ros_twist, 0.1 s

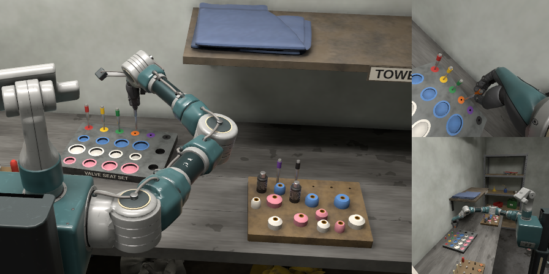R 727 -58 137, 10 1 -99, 97 20 10, 3, tips 15 37 125, 25 55 126, 6 55 125, -10 42 58, -22 41 53. Base. Camera -797 -336 1058, 83 3 -56, 5 -100 2

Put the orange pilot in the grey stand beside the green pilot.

twist: {linear: {x: 0.002, y: 0.008, z: -0.020}, angular: {x: 0.00, y: 0.05, z: 0.04}}
gripper: {position: 0.000}
thumb: {thumb_x: 0.000, thumb_y: 0.000, thumb_z: 0.000}
index: {index_x: 0.000, index_y: 0.000, index_z: 0.000}
middle: {middle_x: 0.000, middle_y: 0.000, middle_z: 0.000}
ring: {ring_x: 0.000, ring_y: 0.000, ring_z: 0.000}
little: {little_x: 0.000, little_y: 0.000, little_z: 0.000}
cmd_vel: {linear: {x: 0.000, y: 0.000}, angular: {z: 0.00}}
